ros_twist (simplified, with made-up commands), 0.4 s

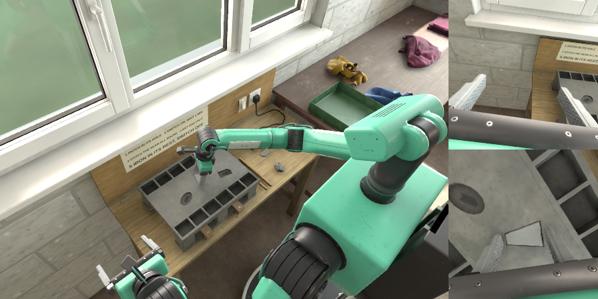R 603 96 142, 8 17 -98, 89 -45 -1, 64. L 394 505 407, 90 0 -43, -3 -100 -7, 110. Base. Camera 27 542 1155, 46 -46 -76, -69 -72 3

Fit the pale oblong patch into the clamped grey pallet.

right_twist: {linear: {x: -0.034, y: -0.154, z: 0.039}, angular: {x: 0.08, y: -0.29, z: -0.52}}
right_gripper: {position: 0.064}
left_twist: {linear: {x: -0.001, y: -0.001, z: 0.001}, angular: {x: 0.00, y: 0.00, z: 0.00}}
left_gripper: {position: 0.110}
cmd_vel: {linear: {x: 0.000, y: 0.000}, angular: {z: 0.000}}
